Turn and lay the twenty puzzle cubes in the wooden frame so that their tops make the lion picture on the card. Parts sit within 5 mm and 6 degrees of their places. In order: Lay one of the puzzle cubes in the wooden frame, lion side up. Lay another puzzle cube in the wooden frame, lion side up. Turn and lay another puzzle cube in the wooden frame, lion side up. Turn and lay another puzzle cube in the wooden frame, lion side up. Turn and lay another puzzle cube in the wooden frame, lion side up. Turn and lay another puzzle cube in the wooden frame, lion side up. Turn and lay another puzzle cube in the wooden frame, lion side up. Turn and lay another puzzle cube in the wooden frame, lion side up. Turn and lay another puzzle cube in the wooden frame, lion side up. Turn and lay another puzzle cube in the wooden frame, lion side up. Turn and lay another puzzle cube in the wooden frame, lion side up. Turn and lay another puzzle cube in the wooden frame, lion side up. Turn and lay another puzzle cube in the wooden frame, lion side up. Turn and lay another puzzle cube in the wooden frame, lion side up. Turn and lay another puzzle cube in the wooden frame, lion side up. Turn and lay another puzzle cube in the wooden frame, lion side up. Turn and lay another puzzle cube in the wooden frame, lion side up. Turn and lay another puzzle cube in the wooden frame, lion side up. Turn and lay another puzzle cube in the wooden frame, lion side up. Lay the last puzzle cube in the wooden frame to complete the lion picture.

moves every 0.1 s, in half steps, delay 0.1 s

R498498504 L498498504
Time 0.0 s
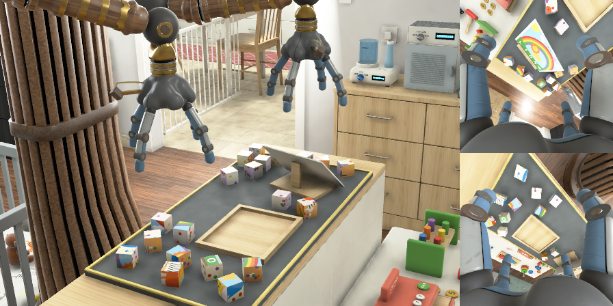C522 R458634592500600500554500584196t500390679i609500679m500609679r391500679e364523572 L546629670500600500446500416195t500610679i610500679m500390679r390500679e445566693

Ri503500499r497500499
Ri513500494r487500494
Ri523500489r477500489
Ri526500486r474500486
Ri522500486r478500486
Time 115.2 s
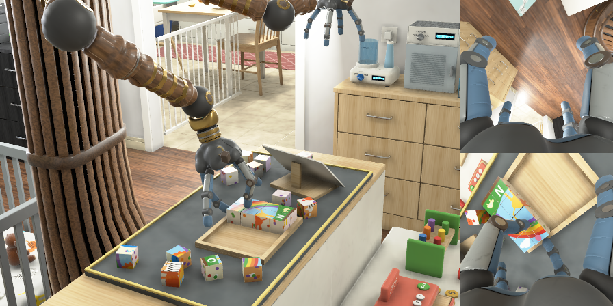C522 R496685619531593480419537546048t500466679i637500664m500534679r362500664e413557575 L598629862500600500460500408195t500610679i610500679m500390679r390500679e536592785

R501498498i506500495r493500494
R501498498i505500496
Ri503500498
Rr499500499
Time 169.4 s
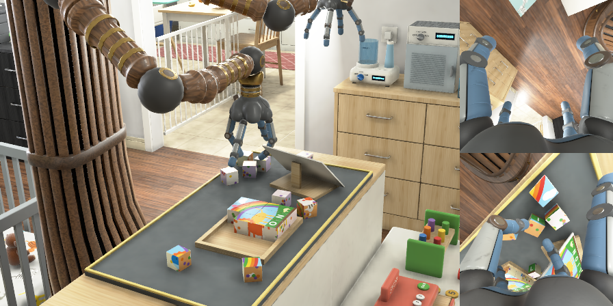C522 R509681695497600494591500458048t500466679i637500665m500533679r357500660e452605612 L598629862500600500460500408195t500610679i610500679m500390679r390500679e536592785

hold
R496500498501494498500i505500496
R496500500506466496500i505500496
R493500501511442496500i505500496e493476477
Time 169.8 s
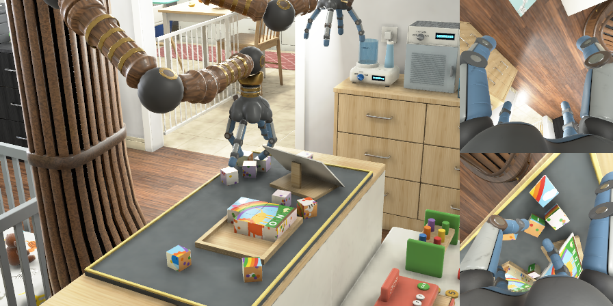C522 R508681695499600495593500463048t500466679i642500662m500533679r357500660e451604611 L598629862500600500460500408195t500610679i610500679m500390679r390500679e536592785

R494498499510456498500i503500497
R496498498
hold
hold
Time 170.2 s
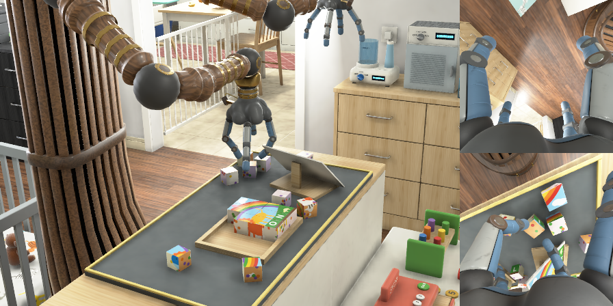C522 R508681695501600500599499488048t500466679i645500658m500533679r357500660e450601608 L598629862500600500460500408195t500610679i610500679m500390679r390500679e536592785

hold
hold
hold
R498516499
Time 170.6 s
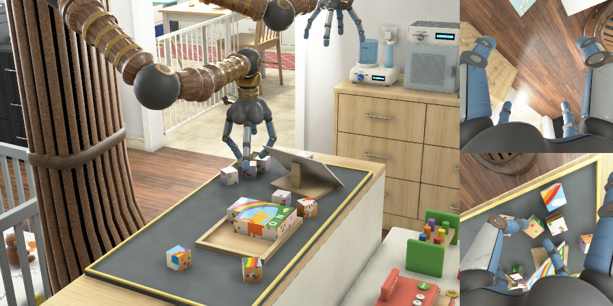C522 R508681695500600500599500487048t500466679i646500658m500533679r357500660e450601608 L598629862500600500460500408195t500610679i610500679m500390679r390500679e536592785

R498532499
R497534501
R497524501500500500500t500504499m500498500r497500497
R498514499t500509499m500492500
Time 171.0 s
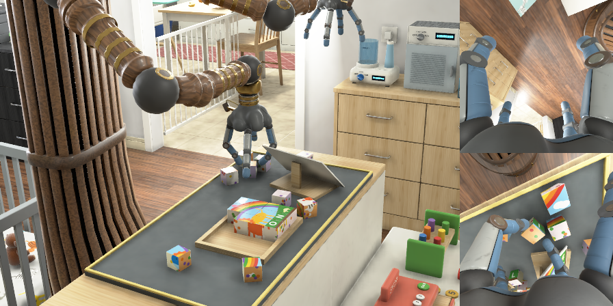C522 R508687696500600500599500487047t500467679i646500658m500533679r357500660e449604610 L598629862500600500460500408195t500610679i610500679m500390679r390500679e536592785

Rt500511500m500489500
R496500498t500503499i498500502m500496498r498500498
Rt500501498i493500506m500497497r501500500
Rr502500501
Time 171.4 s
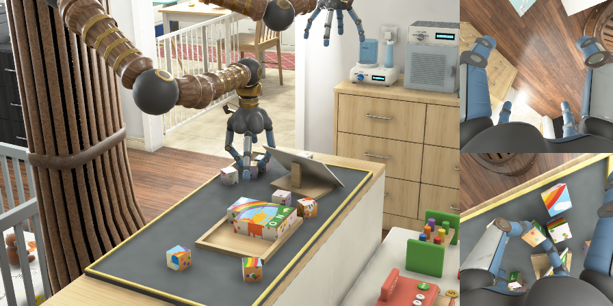C522 R508688695500600500599500487037t500472679i644500659m500529678r359500662e449605610 L598629862500600500460500408195t500610679i610500679m500390679r390500679e536592785

Rt500505499i493500506m500494499r501500501
R498494499i494500504m500495499r499500499
R498476499e512484499
R495452496
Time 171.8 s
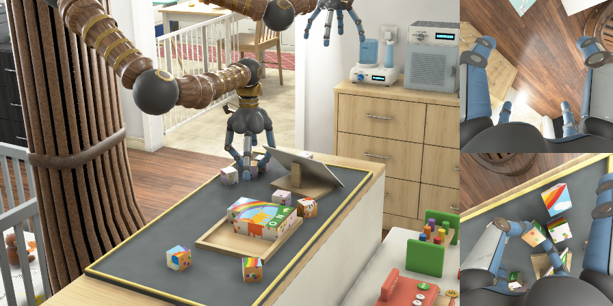C522 R508686695500600500599500487036t500473679i635500666m500529679r362500665e450603610 L598629862500600500460500408195t500610679i610500679m500390679r390500679e536592785

R489426482500492500500i497500502m500494498r502500502
R480412461500484500500r504500503
R468422429499472502500e468438440
R457442402499460502500r501500500e443436426
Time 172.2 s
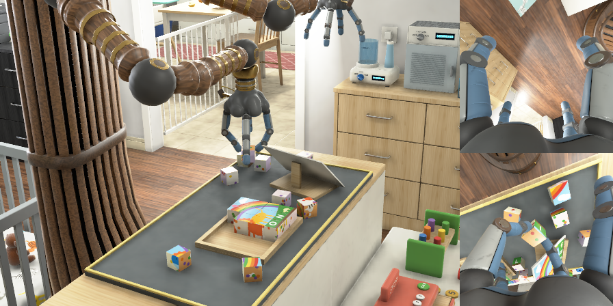C522 R505670687501600500600499499036t500473679i632500668m500529679r365500667e446593600 L598629862500600500460500408195t500610679i610500679m500390679r390500679e536592785

R450468387499456502500r501500500e422440421
R447488384499454502500r502500501e411450429
R448498382499454502500e406448436
R450502383497454501500
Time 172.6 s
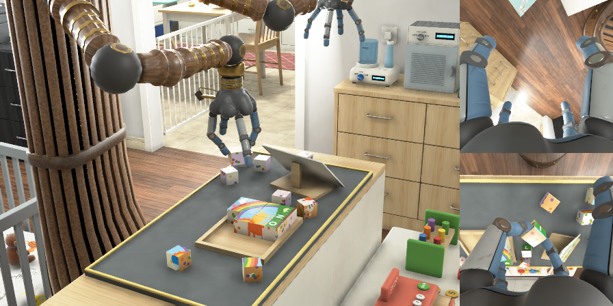C522 R494666662501600500594499534036t500473679i632500668m500529679r367500668e426581584 L598629862500600500460500408195t500610679i610500679m500390679r390500679e536592785

R449510385497454501500
R449524385499456502500
R449542385500456500500e406466471
R449554385498454499500
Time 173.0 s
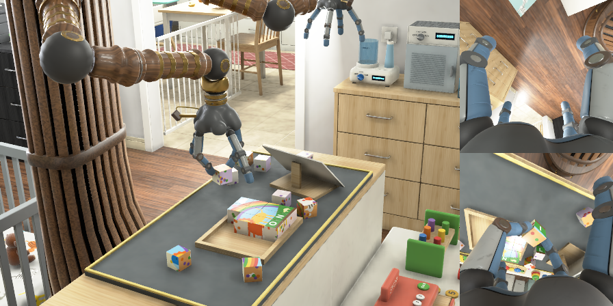C522 R483671637501600500577500564036t500473679i632500668m500529679r368500668e403573575 L598629862500600500460500408195t500610679i610500679m500390679r390500679e537592785

R451558386498454499500
R453556395498458499500
R462544419498468499500
R477530448498480499500e481490498
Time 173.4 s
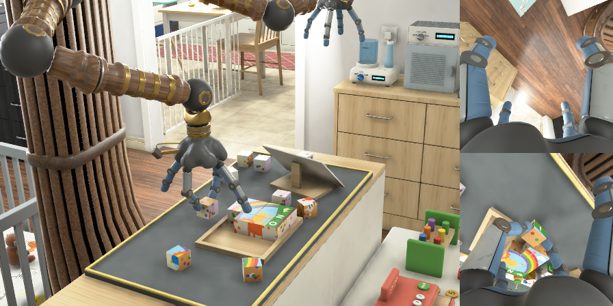C522 R473684615502600499553500585036t500473679i632500668m500529679r368500668e387569573 L597629862500600500460500408195t500610679i610500679m500390679r390500679e537592785

R498516471
R516502485500498500500
R525490489
R525482487
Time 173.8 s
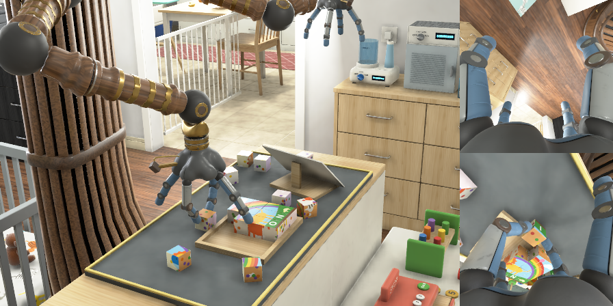C522 R475685610502600500550499587036t500473679i632500668m500529679r368500668e388568573 L598629862500600500460500408195t500610679i610500679m500390679r390500679e536592785

R527484484
R530490483498500499500
R532500483
R526508486
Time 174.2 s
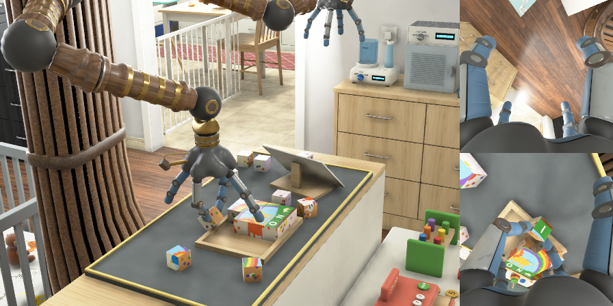C522 R481683606502600499550500587036t500473679i632500668m500529679r368500668e391567573 L598629862500600500460500408195t500610679i610500679m500390679r390500679e536592785

R518510490
R507508494
R500506500
R497506501500500500500t500503498m500496498
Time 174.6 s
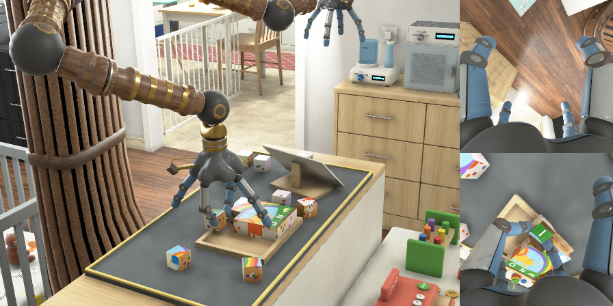C522 R485685604502600499550500587036t500473679i632500668m500529679r368500668e395569573 L598629862500600500460500408195t500610679i610500679m500390679r390500679e536592785

Rt500501500m500499500
R497502501t500499500m500501500
Rt500498500m500501500
Rt500498500m500502500
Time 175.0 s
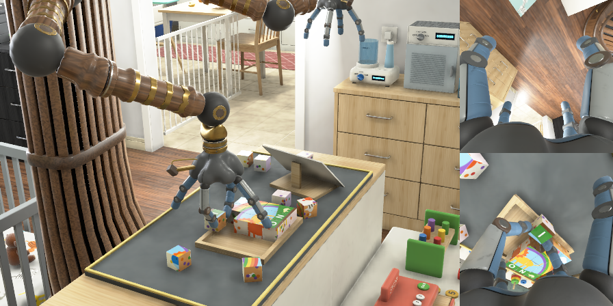C522 R485686604502600499550500587039t500472679i632500668m499530679r368500668e395569573 L598629862500600500460500408195t500610679i610500679m500390679r390500679e536592785

Rt500497500m500503500
Rt500495500i502500498m500505500r498500498
Ri508500494m501502500r492500494
Ri511500492r490500492
Rm501500500r491500493
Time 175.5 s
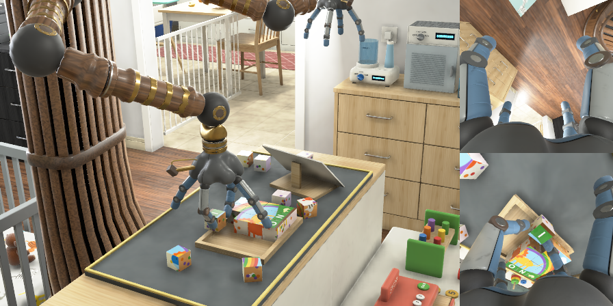C522 R485686604502600499550500587047t500467679i636500665m500533679r364500665e395570573 L598629862500600500460500408195t500610679i610500679m500390679r390500679e536592785

Ri507500495r493500495
R494496504
R489492506r498500498
R486488507501500503500i501500499
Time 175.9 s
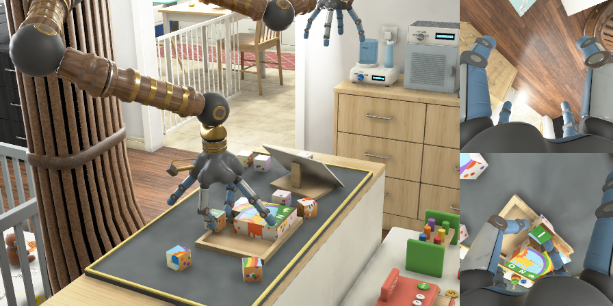C522 R484686604502600499550500587047t500466679i645500658m500533679r354500658e394569573 L598629862500600500460500408195t500610679i610500679m500390679r390500679e536592785

R485488509t500504500m500496500
R490492507t500509500m500491500r497500497
R495496502t500502499m500497499
Rt500504498i496500503m500494497r497500498e511496500
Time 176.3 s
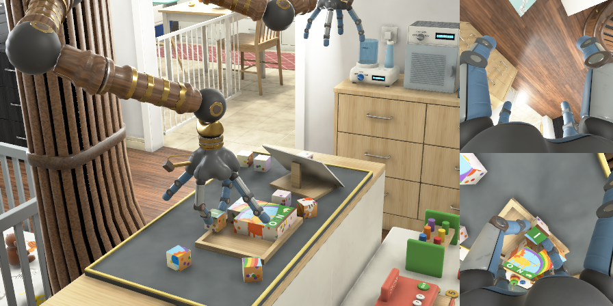C522 R482684606501600499550500587038t500472680i646500658m500529680r359500662e393568573 L598629862500600500460500408195t500610679i610500679m500390679r390500679e536592785

Ri494500505r500500499
R497498501t500505499i492500506m500495499r501500501
R497496501502500501500i493500506r504500503
Ri493500505r507500505
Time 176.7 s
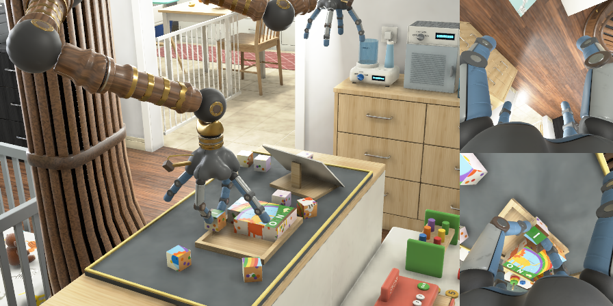C522 R482684606500600500550500587037t500472679i639500663m500528679r359500662e394567573 L598629862500600500460500408195t500610679i610500679m500390679r390500679e536592785

R497498501500500500500i494500504m500494498r504500503
R497496501r504500503
R497478501r504500502
R500458500500502500500
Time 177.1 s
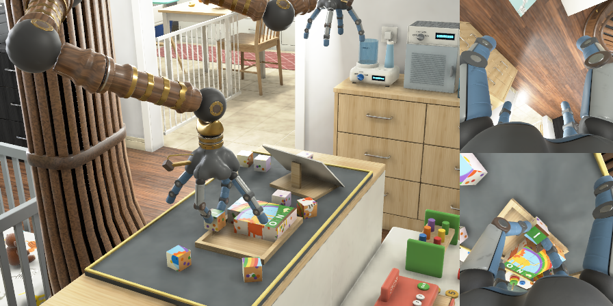C522 R482683606500600500550500587036t500472679i632500668m500528679r365500666e393566573 L598629862500600500460500408195t500610679i610500679m500390679r390500679e536592785

R503448497497516501500
R510450493497532503500
R517470488496556505500e528492502
R526490481495580506500
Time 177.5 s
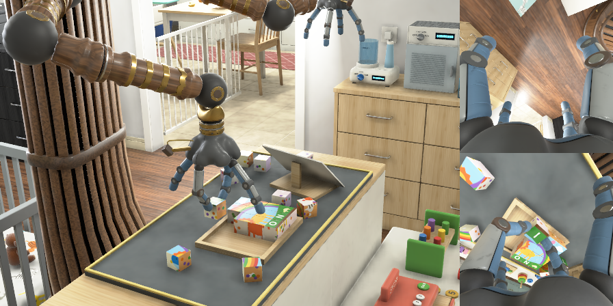C522 R483673604499600498565502576036t500472679i632500668m500528679r369500668e395562572 L597629862500600500460500408195t500610679i610500679m500390679r390500679e536592785

R530500476494590508500
R529500476495592511500e548528511
R529498474497594512500e550522511
R529498474497594512500e545522512
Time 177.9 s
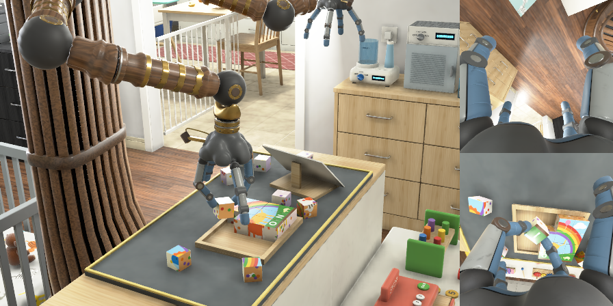C522 R490673599490599499598510517036t500472679i632500668m500528679r369500668e403567574 L598629862500600500460500408195t500610679i610500679m500390679r390500679e536592785

R529498474500594511500e536526512
R528500473502592510500e530528511
R527498470503592508500e522526510
R526500472506594507500e516528509
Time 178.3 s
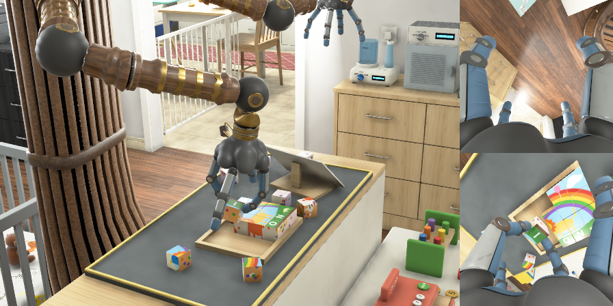C522 R496673593483598510584519449036t500472679i632500668m500528679r369500668e408572576 L598629862500600500460500408195t500610679i610500679m500390679r390500679e536592785

R524498471508594506500e507528508
R524498471509594504500e498528505
R521500472510594502500e488528503
R521500472511592500500e477530503
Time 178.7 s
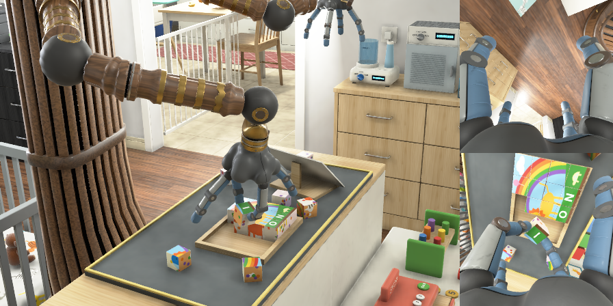C522 R503673587492596526527527408036t500472679i632500668m500528679r369500668e406578577 L598629862500600500460500408195t500610679i610500679m500390679r390500679e536592785

R520502474510590498500e466532502
R519502478508586497500e462526501
R514504484506566496500e469522501
R509502489504544495500e479516502
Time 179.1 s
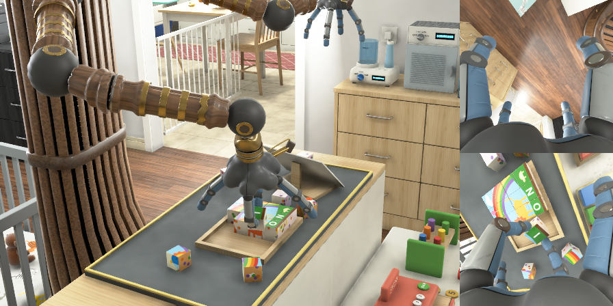C522 R508673582512594532465534413036t500472679i632500668m500528679r369500668e398583577 L597629862500600500460500408195t500610679i610500679m500390679r390500679e536592785

R503500497502522496500
hold
hold
hold
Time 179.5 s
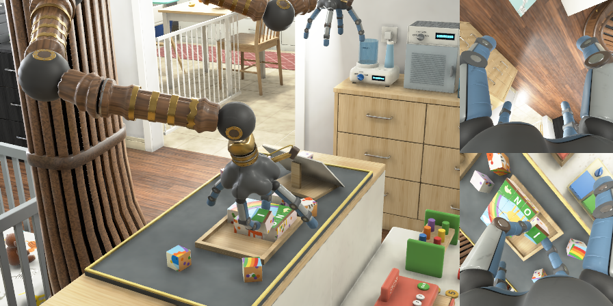C522 R509674581518593531454536419036t500472679i632500668m500528679r369500668e396584577 L598629862500600500460500408195t500610679i610500679m500390679r390500679e536592785

hold
hold
hold
R499498502
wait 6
R494500504499500497500
R489502504497500497500
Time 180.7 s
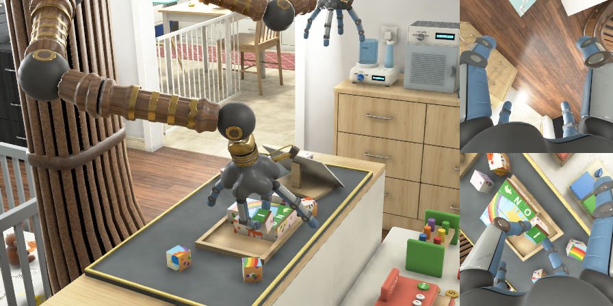C522 R509674581518593531454536419036t500472679i632500668m500528679r369500668e395584577 L598629862500600500460500408195t500610679i610500679m500390679r390500679e536592785

R490508502
R497516503
R499530502
R500536500
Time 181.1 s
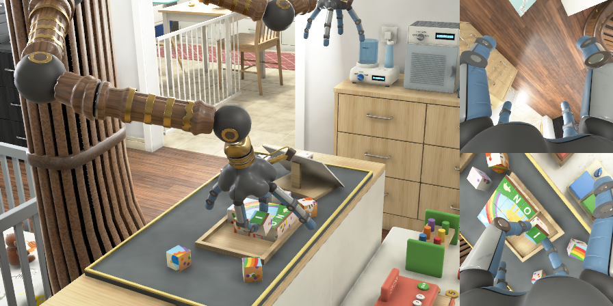C522 R508677582519593530455536418036t500472679i632500668m500528679r369500668e394587578 L597629862500600500460500408195t500610679i610500679m500390679r390500679e536592785

R504534502
R504526502e519510506
R504516500
R503506497t500503499m500496498
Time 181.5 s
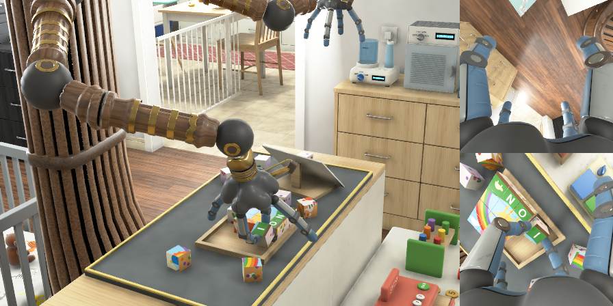C522 R509684582519593530454536418036t500472679i632500668m500528679r369500668e397589579 L598629862500600500460500408195t500610679i610500679m500390679r390500679e536592785

R502502501t500501500m500499500
Rt500499500m500501500
R499500502t500499500m500501500
R500498504t500498500m500502500
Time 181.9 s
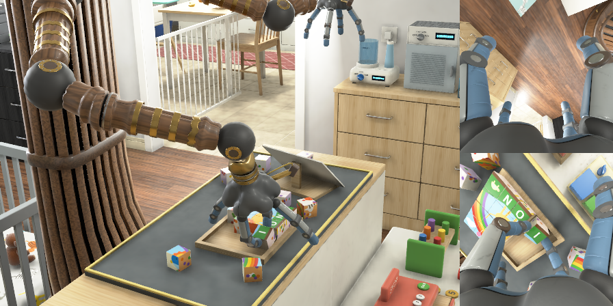C522 R510685581519593530455536418039t500471680i632500668m500529680r369500668e397590579 L598629862500600500460500408195t500610679i610500679m500390679r390500679e536592785

R504496511t500497500m500503500
R505496513t500496500i502500498m500505500r497500498
R507498514t500497499i508500495m500503499r492500495
R505498513i510500493r491500494
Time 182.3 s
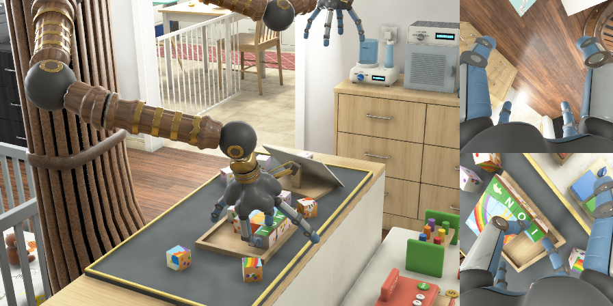C522 R511685583519593530454536418046t500467680i633500667m500532680r367500667e398590579 L598629862500600500460500408195t500610679i610500679m500390679r390500679e536592785

R503498512i509500493r491500493
R501498507i506500495r493500494
hold
Rr497500497
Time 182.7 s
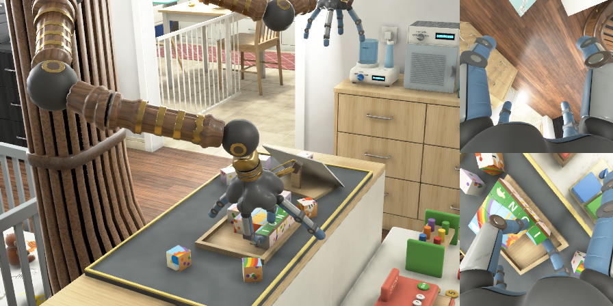C522 R512685585519593530454536418047t500467679i645500659m500533679r357500659e399590580 L598629862500600500460500408195t500610679i610500679m500390679r390500679e536592785

Rr498500499
hold
Ri500500499
R497498501
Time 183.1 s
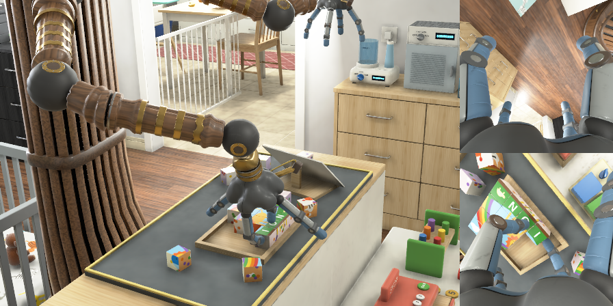C522 R512685585519593530454536418047t500467679i645500658m500533679r353500657e399590580 L598629862500600500460500408195t500610679i610500679m500390679r390500679e536592785

R496494498i501500499
R496474498
R497452503500498500500e501474492
R498434519498486499500e512462488
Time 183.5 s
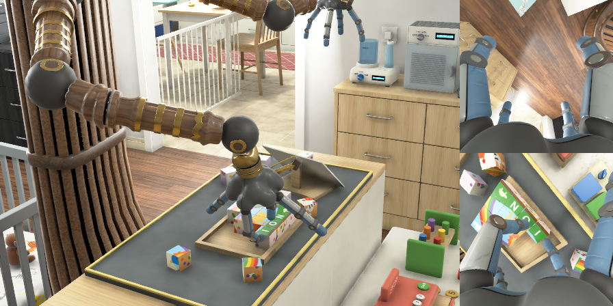C522 R512681585519593530455536418047t500467679i647500657m500533679r354500658e398589579 L598629862500600500460500408195t500610679i610500679m500390679r390500679e536592785

R501424538497470501500e525456489
R506418570495448502500e547452493
R508414598492428503500e567444497
R508414613490416502500e580442503
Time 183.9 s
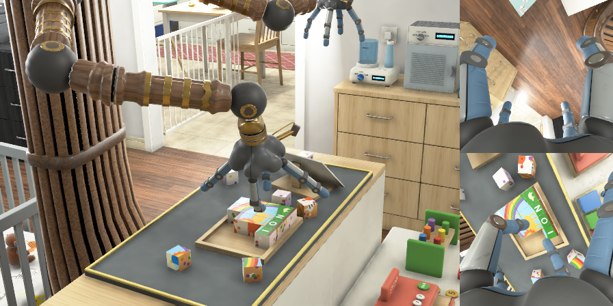C522 R513663599507595530488531406047t500467679i646500657m500533679r354500658e404576576 L597629862500600500460500408195t500610679i610500679m500390679r390500679e536592785

R507414617490412502500e590440510
R505414621490412502500e594438516
R505414621492412499500e593444522
R503428620493412497500e592452528
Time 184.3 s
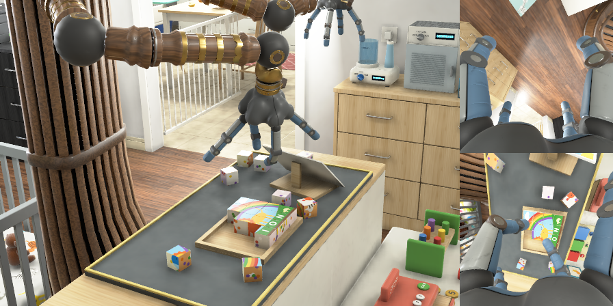C522 R514647621492597523542524412047t500466679i646500657m500533679r354500658e417565577 L598629862500600500460500408195t500610679i610500679m500390679r390500679e536592785

R502450617493412497500
R504486618494412495500
R504522618494414493500e585506545
R499554618497414492500e583522550
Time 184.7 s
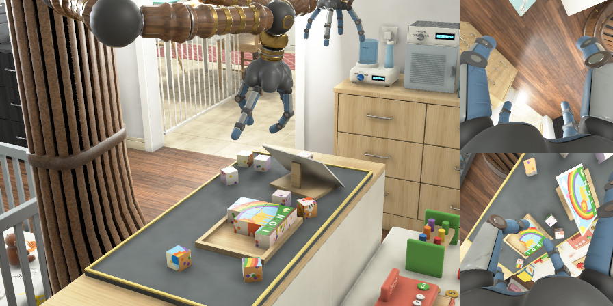C522 R515641649485599506592516464047t500466679i646500657m500533679r354500658e439558586 L598629862500600500460500408195t500610679i610500679m500390679r390500679e537593785

R498572616500414491500e580532556
R499580614500414489500e573540557
R499578614502416490500e570538560
R497576613504416491500
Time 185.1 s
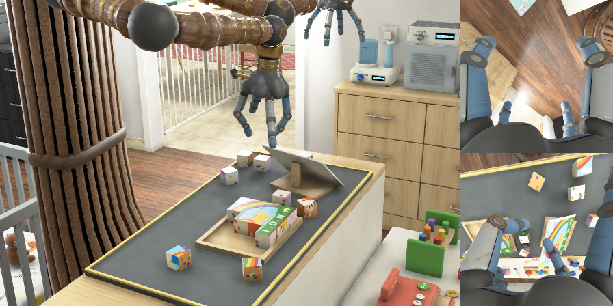C522 R516656671490599498597510521047t500466679i646500657m500533679r354500658e452563595 L598629862500600500460500408195t500610679i610500679m500390679r390500679e536592785

R498576611505414489500
R497578608507416490500e554542566
R499576600508422493500e549536566
R499560576507442494500e532532550
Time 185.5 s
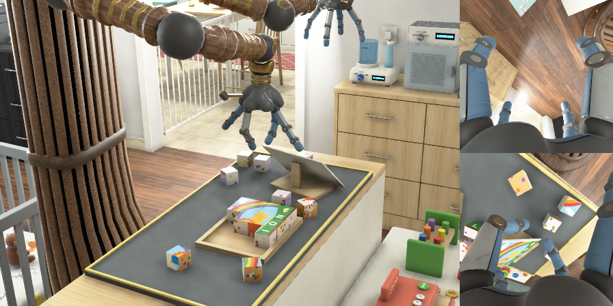C522 R516673696497600497565504576047t500466679i646500657m500533679r354500658e466572610 L598629862500600500460500408195t500610679i610500679m500390679r390500679e536592785

R498540549505462494500e518524532
R499520522504482495500
R498504504
hold
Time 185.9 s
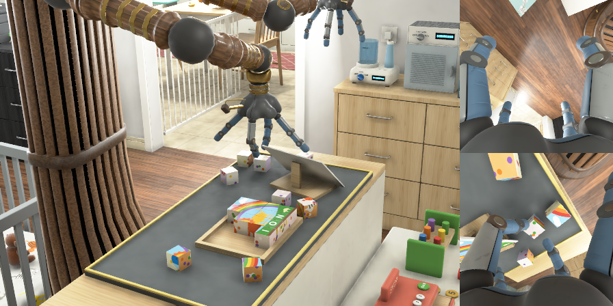C522 R516681705500600500544500590047t500466679i646500657m500533679r354500658e471577618 L598629862500600500460500408195t500610679i610500679m500390679r390500679e536592784

hold
R498498499500500500500
hold
hold
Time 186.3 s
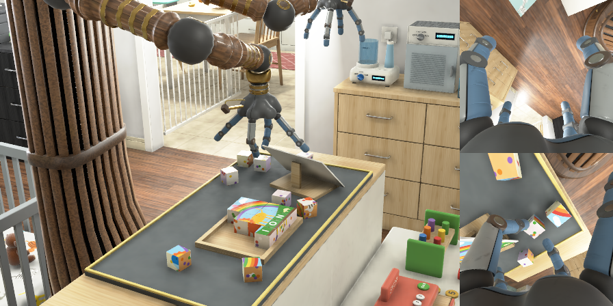C522 R517681705500600500544500590047t500466679i646500657m500533679r354500658e471577618 L598629862500600500460500408195t500610679i610500679m500390679r390500679e536592785

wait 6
R496500498
hold
R496498498
hold
R496500498
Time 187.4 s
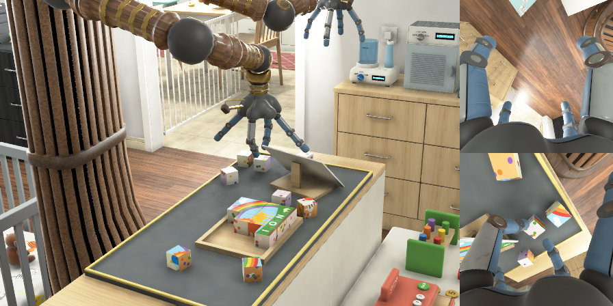C522 R516681705500600500544500590047t500466679i646500657m500533679r354500658e471577617 L598629862500600500460500408195t500610679i610500679m500390679r390500679e536592785

R496514498
R495528496
R495530498502498501500
R496524498t500502500m500498500
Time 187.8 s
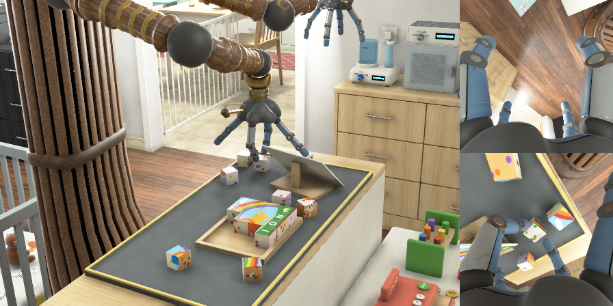C522 R516686705500600500543500590047t500466679i646500657m500533679r354500658e470580618 L598629862500600500460500408195t500610679i610500679m500390679r390500679e536592785

R498514499t500508500m500492500
Rt500509500m500491500
R496500500t500503499i497500503m500495498r502500501
Rt500501499i494500505m500496498r504500504
